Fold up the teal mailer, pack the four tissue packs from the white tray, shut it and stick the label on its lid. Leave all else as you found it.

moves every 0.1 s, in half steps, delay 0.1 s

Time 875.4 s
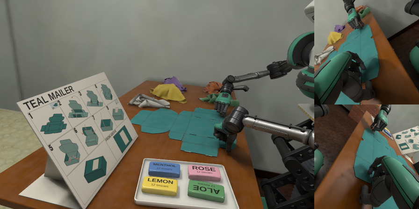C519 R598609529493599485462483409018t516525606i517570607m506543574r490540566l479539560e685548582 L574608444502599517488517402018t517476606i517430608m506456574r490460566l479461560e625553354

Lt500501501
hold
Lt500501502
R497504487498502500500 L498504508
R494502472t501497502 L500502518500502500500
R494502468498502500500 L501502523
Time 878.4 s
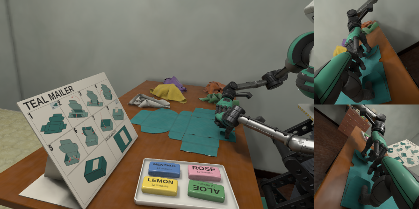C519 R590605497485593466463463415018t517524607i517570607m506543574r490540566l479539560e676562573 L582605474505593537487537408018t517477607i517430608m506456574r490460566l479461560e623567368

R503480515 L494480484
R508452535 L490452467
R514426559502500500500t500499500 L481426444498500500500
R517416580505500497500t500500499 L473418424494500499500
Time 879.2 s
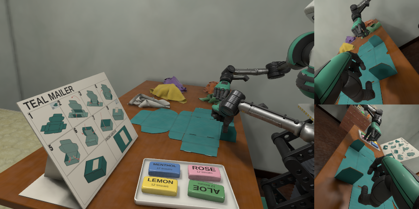C519 R590589524487596473461470413019t517523606i517570607m506543574r490540566l479539560e682549582 L569589451504595530487530406018t517477607i517430608m506456574r490460566l479461560e622555357

R458530615515500491500 L401530424483500502500
R458534611514500493500e456502493 L404534427483500502500
R466550588511498497500 L424550442487500503500
R476568558507498498500 L447568464
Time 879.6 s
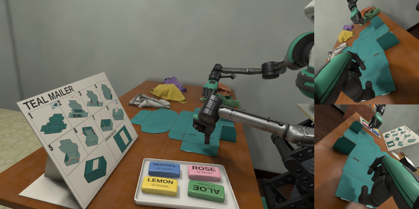C519 R581596548492598482460481410019t517523606i517570607m506543574r490540566l479539560e675549582 L548596435503598519487520403018t517477607i517430608m506456574r490460566l479461560e615554362

R487572528504500499500 L471572483496500501500
R493558511 L487558493
R500536502 L497534497
R500514500
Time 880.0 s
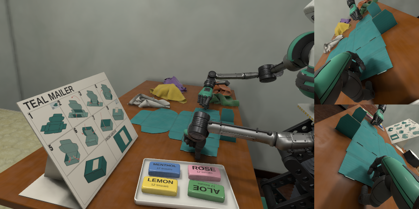C519 R578608554493598484460483410018t517524606i517570607m506543574r490540566l479539560e670554578 L543608431503598517487518402018t517476606i517430608m506456574r490460566l479461560e611557368

hold
hold
R497504489 L503504513
R495502478t500499502 L506502526t500502501
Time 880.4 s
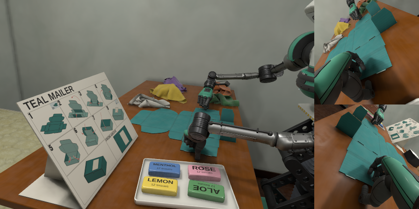C519 R578609554493599485460484410018t517524605i517570607m506543574r490540566l479539560e669554578 L543609431502599517487517402017t517476606i517430608m506456574r490460566l479461560e611557368

R494500474 L507500529e498500501
R495500478 L507500522
R496496485 L505496514
R497492487 L505490512t501498500
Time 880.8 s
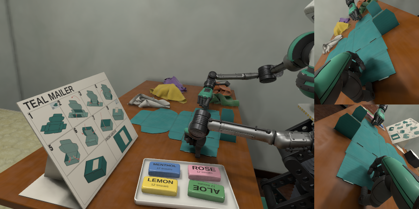C519 R578608551493599486460484410021t516521608i517570607m506543574r490540566l479539560e669554578 L544608435502599516487516402021t516479608i517430608m506456574r490460566l479461560e611557369

R497484487 L505482512
R497474487t501504497 L505474514t501495498
R496466483t501505497 L506468516t501493497
R495462478t501506496 L507464520t501492496
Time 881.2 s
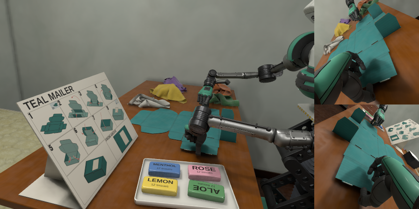C519 R577605550493599485460484410023t516519609i517570607m506543574r490540566l479539560e669554578 L544604435502599516487516402023t516482609i517430608m506456574r490460566l479461560e611557368

R493462471t501507496 L510464527t502491496
R492466465t502508496 L512466536t502490496
R490472458t501509496 L514472543t502490496
R489480454 L515480547502502499500t502489496
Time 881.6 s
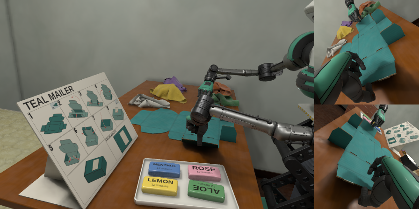C519 R576596546493599486460484410021t516521605i517570607m506543574r490540566l479539560e669552579 L545596439502599516487516402021t516479605i517430608m506456574r490460566l479461560e610555367

R487490452494500501500t502507498 L515490549505502497500
R487496454491500502500 L513498546509500496500t502494499
R488502456489500502500t502503501e493510494 L514502545511500497500t501498501
R490504458489500503500t501500503 L513506540511500498500t501502503
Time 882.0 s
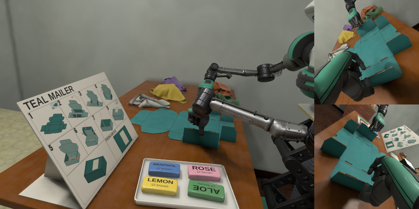C519 R574593538491598482460480410013t517529601i517570607m506543574r490540566l479539560e666553578 L548593448503598520486520403011t518469601i517430608m506456574r490460566l479461560e608556370

R491508461488500505500t501497504 L511508538513500499500t500504504
R492510465488500505500t500495505 L510510533513500497500t500507506
R495510478t500493506 L507510520t499508506
Rt500495504 Lt499509506
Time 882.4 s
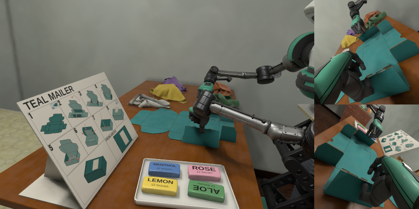C519 R572594530489596475461472412015t518527605i517570607m506543574r490540566l479539560e665556576 L550594456504596528487528405013t518471604i517430608m506456574r490460566l479461560e609559372

Rt500496503 L501500502t499506503
hold
R500500498
Rt499500499
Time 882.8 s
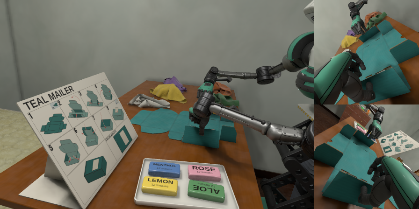C519 R572594530488596474461472412020t518522609i517570607m506543574r490540566l479539560e665556576 L550594456504596528487529405021t517479608i517430608m506456574r490460566l479461560e609560373

Lt500499500
L501502502t500498499
Rt500501499
Rt500502499 Lt500497498
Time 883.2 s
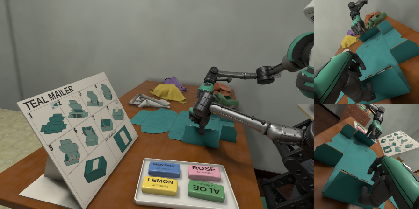C519 R572594529488596474461472412020t517522608i517570607m506543574r490540566l479539560e665556576 L550594456504596528487529405021t517479608i517430608m506456574r490460566l479461560e609560373

L500500500
Lt500497499
Rt500502499
R500500500
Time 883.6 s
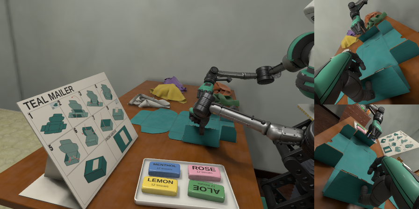C519 R572594529488596474461472412019t517523607i517570607m506543574r490540566l479539560e665556576 L550594456504596528487529405019t517477606i517430608m506456574r490460566l479461560e609560373

R507498522502500499500 L495498480498500501500t500498499
R514496551507500498500t499502499 L486496449493500502500
R516504580512500495500t499501500 L471504423487500503500
R512518595516500492500 L457518413481500502500e489472487
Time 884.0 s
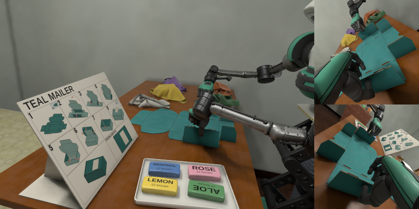C519 R573594537489597477461475411018t517524606i517570607m506543574r490540566l479539560e667555577 L548594449503597525486525404017t517475606i517430608m506456574r490460566l479461560e610559371

R473522584514500493500 L429522444485500501500t500500501
R424518558t501499500 L401516490t500501501
R393520523 L395518534498500501500
R389522500 L402522556
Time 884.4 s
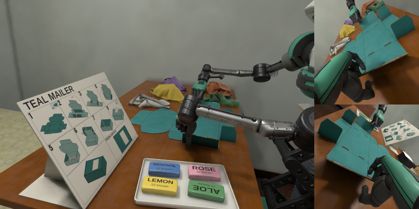C519 R564598552493598484460483410018t517524606i517570607m506543574r490540566l479539560e659553575 L532598441503598518486518403017t517476606i517430608m506456574r490460566l479461560e603555376

R415528469 L442528570
R446532442502500500500 L485532579
R473538444 L507536564
R488540464 L507540537
